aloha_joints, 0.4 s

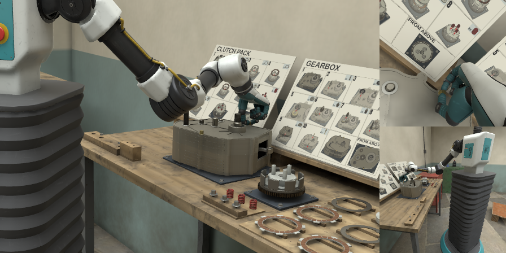R joints 17 38 81 17 -68 33, 501 -542 115, 0 1 -100, 81 -59 0, 0, tips 17 36 106, 19 58 108, 7 44 69, -10 40 61, -21 40 55. Torso joints 453. Base. Camera -1283 -744 534, 95 21 -23, 22 -97 3
[0.299, 0.660, 1.413, 0.303, -1.183, 0.571, 0.00, 0.017, 0.036, 0.106, 0.019, 0.058, 0.108, 0.007, 0.044, 0.069, -0.010, 0.040, 0.061, -0.021, 0.040, 0.055, 0.453, 0.000, 0.000, 0.000]

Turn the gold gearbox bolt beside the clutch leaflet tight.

[0.574, 0.421, 1.079, -0.277, -1.526, 1.311, 0.00, 0.019, 0.050, 0.098, 0.022, 0.041, 0.098, 0.007, 0.044, 0.065, -0.010, 0.041, 0.057, -0.021, 0.040, 0.052, 0.453, 0.000, 0.000, 0.000]
